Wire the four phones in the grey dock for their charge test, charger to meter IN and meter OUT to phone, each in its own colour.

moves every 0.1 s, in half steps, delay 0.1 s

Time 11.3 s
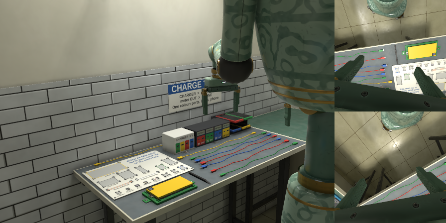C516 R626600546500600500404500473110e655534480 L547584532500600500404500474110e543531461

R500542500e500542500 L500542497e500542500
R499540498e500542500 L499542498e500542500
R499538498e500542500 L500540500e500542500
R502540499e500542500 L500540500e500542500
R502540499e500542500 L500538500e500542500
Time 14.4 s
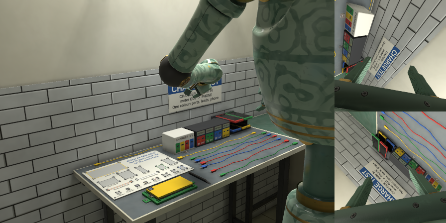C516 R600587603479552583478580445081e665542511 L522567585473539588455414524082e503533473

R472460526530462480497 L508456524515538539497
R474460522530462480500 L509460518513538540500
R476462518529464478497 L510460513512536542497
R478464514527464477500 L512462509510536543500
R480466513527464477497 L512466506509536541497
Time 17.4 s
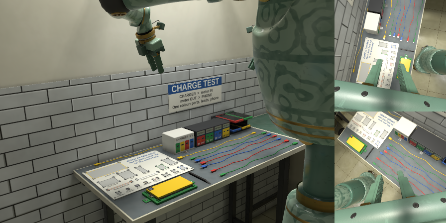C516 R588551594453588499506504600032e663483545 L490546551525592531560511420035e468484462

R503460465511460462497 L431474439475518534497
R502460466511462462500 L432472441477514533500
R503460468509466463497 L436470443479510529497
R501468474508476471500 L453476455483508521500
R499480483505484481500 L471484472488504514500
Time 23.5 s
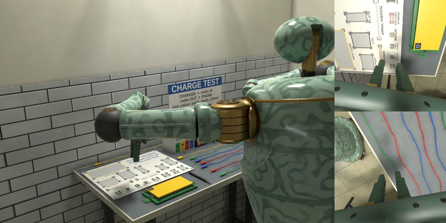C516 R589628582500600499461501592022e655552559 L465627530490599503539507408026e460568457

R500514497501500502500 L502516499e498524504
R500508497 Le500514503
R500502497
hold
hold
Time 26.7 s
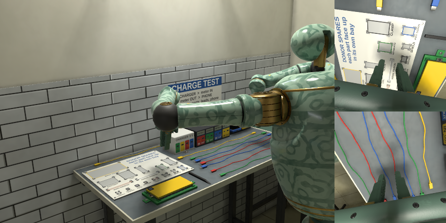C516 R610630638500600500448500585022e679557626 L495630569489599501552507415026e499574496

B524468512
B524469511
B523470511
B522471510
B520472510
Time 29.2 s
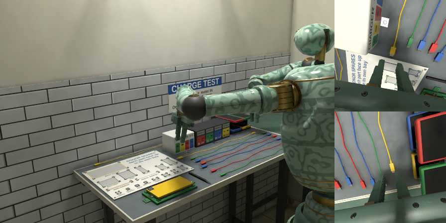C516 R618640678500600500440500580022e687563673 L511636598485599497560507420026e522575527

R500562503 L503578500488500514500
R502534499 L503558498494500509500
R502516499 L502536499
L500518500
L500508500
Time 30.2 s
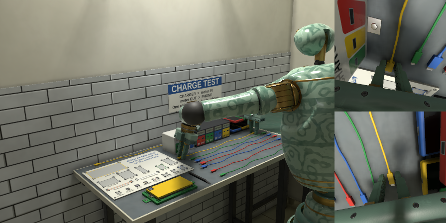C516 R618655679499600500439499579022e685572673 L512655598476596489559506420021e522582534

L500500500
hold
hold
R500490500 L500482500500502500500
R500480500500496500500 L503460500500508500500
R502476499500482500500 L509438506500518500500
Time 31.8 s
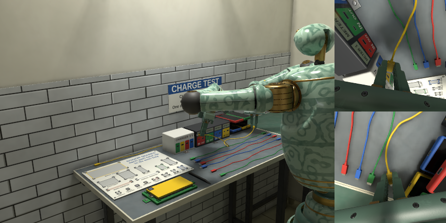C516 R618646680500600500403500526010e685565673 L540635621474597505496504400015e522576551

R501486502500462500500 L571498557500538500500
R501486504500462500500 L572500558500538500500
R499488506500464500500 L572500558500538500500
R499492508500464500500 L572498558500540500500
R499496508500462500500 L572498558500540500500
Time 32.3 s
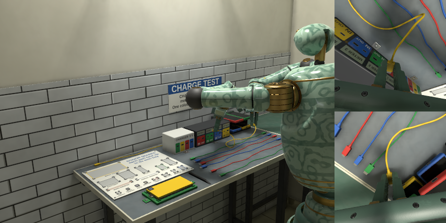C516 R618642681500600500400500491010e685562673 L560635636478597513461503408015e528576570

R497502510500462500500 L572498558500538500500
R497506510500462500500 L572500558500538500500
R499508508500462500500 L569506558500538500500
R498508507500464500500 L564514557500538500500
R495510506500464500500 L549526548500532500500
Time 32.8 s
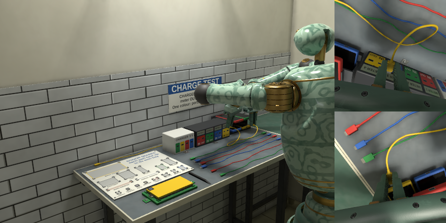C516 R617644683500600500410500456010e684562673 L579636652483597519431502428015e538575587

R493512508500466500500 L531534537502526499500e527530525
R495510506501478502500 L513526520502514499500
R497506502 L502514506
R500504500
R500500500500500500500 L499502498500500500500
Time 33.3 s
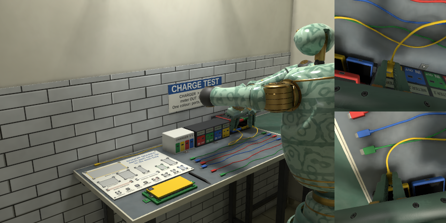C516 R616646685499600500421500439010e683564672 L585642659487597521421503439015e545580593

hold
hold
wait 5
R501508502
R498516504 L500498497
R496516505
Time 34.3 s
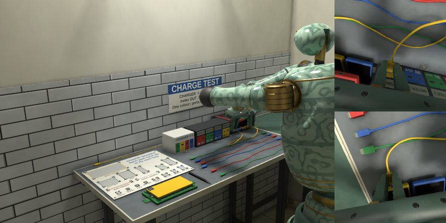C516 R616647685499600500421500439010e682565672 L585642659487597521421503439015e544580593

R495512506 L500500500
R495506506 L500506503
R493502508 L498514504
R492498509 L495516506
R490498510 L493510508
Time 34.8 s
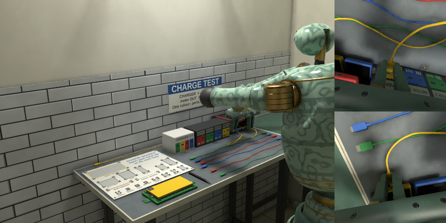C516 R615650687500600500421500439010e680567672 L584644659487597521421503439015e545581593

R487498515 L494504509
R483498523 L494502509
R481498525 L491502512
R483498523 L485502517
R486498518 L481502522
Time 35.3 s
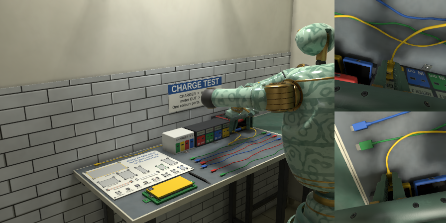C516 R614650688502600497420500440010e677569670 L583645661487597522420503439015e546582594

R490498513 L477502525
R491498512 L475502527
hold
hold
hold
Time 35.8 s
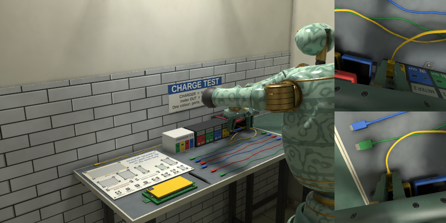C516 R614650688501600499420500439010e678568671 L582645663489598519420502440015e546582595

hold
R495498504 L490498510
R500496497 L492498506
R500496500 L494496505
R498500504
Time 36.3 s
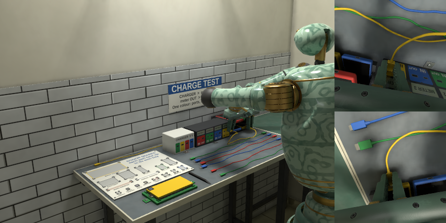C516 R614650688499600500421500439011e679567672 L582645663488597520420503440015e546582594

R495498506
hold
R495496504
hold
R494498502
R495500504
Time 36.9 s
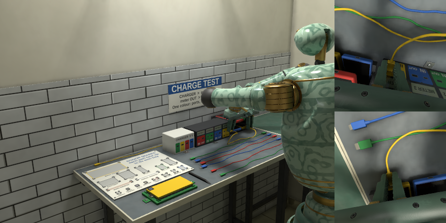C516 R614650688500600500420500439010e679568671 L582645663488597520420502440015e546582594

R497502502
R498502504
R499502506
hold
R502502506
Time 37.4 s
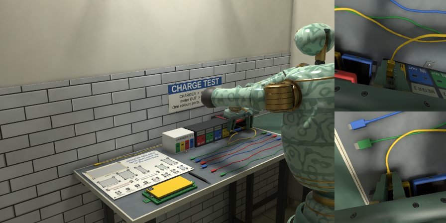C516 R614650688500600500421500439010e679568671 L582645663488597520420502440015e546582594

R502500506
R502498506502500499500
R499496506
R498494504
R497494502
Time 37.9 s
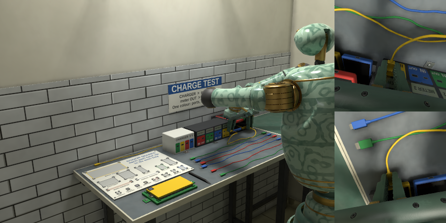C516 R614650688500600500421500439010e679568671 L582645663488597520420503440015e546582594

R495498504 L495496504
R496502505 L497496502
hold
hold
R493498513
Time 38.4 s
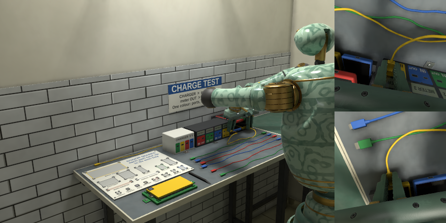C516 R614650688500600500421500439010e679568671 L582645663487597521420502439015e546582594

R486498521 L495496504
R486498518
hold
R494500509 L497496502
R498500507 L498496501
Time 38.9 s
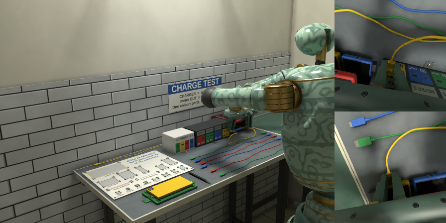C516 R613650689501600498421500439010e677569670 L582645663487597521420502439015e546582594

R498500504
hold
hold
R500498503501500502510 L499496498
R500498500501500502505 L500496497
L502496496
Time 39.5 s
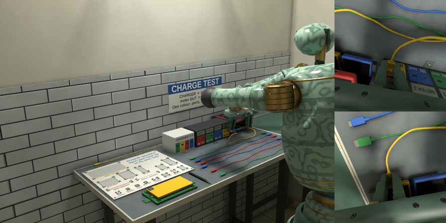C516 R613650689501600500421500439010e678568671 L582645663487597521420503439015e546582594

L502496496501500502510
R502496499 L502496496500500500505
R505490494503502500500
R509480488504508502500
R510474487504516502500
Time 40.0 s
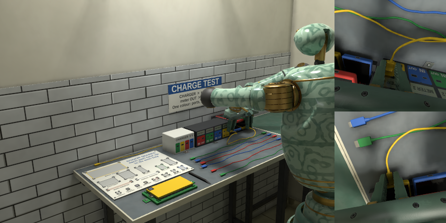C516 R614649689500600501420500439015e679567671 L582645663487597521420503439020e546581594

R510476487506526505500 L502494496
R507482490508532507503 L504486492500498500500
R508486491509536506500 L511470482501490502500
R510486493511538504500 L511456469501482502500
R511486492511536504500 L494458452502472503500
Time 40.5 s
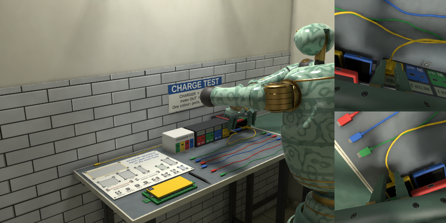C516 R616644686497600507410500457018e684562673 L582643662487597521421503438020e545579594

R510486490510536503500 L472472441502464503500e471488469
R510488490511536502500 L458484439502462503500e466496463
R511492492511536502500 L451492439500462503500
R514492492511538502500 L447496440500462503500
R516492491510538500503 L447498440501460504500
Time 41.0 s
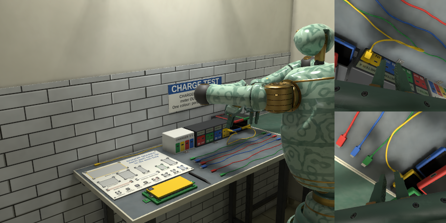C516 R619641684499598519400500494018e686558673 L575635647477596518445502416020e537575586

R516492491512536499500 L447500440499460506500
R514494492512536499500 L446500443498462504500e477482460
R515494493510536497500 L446500443498462504500e477482457
R517496492510536497500 L448498442499462506500
R517496492512536496500 L448498442499462506500
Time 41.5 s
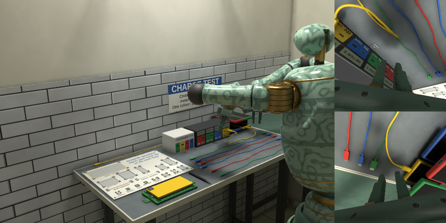C516 R623639682508596528404500528021e683555671 L560635631469595508479501402020e530572574

R517496492511536494503 L446500443500462503500
R514496492509536496500 L446500443498462504500
R514496492509536496500 L448500442498462504500
R517498492510536493500 L449498443498462504500
R517498492508536491500 L449498443498462504500
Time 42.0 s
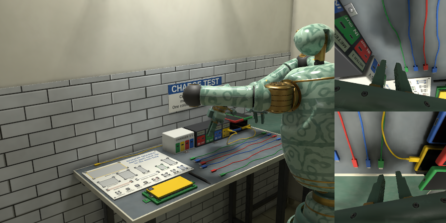C516 R627639680522592532419499559024e678554670 L546635616464593495514500401020e524571560

R517498492507536492500 L446500443496462505500
R517498492507534492500 L446502443496462505500
R515498493505524494500 L449506443497462502500
R514498495503514498500 L450510445497464502503
R508500497502506499500 L464518459497472502500
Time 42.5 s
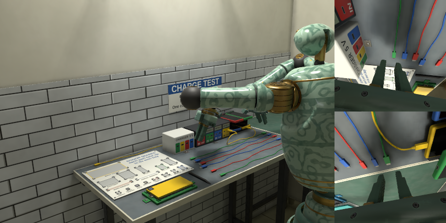C516 R631638678538588528441500581024e673555668 L531636601466592480548499412020e522571547

R504500499 L480522477498482504500
L493514490500490503500
hold
L502500499
hold
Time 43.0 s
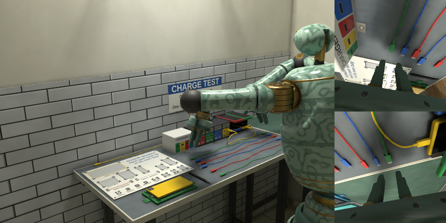C516 R632638677539588528443499582024e673555668 L526639595467591474561499421023e521573543

hold
hold
R500512500500498500500 L501512502
R500530500500496500500 L501528502499502498500
R500552500498494501500 L500550500
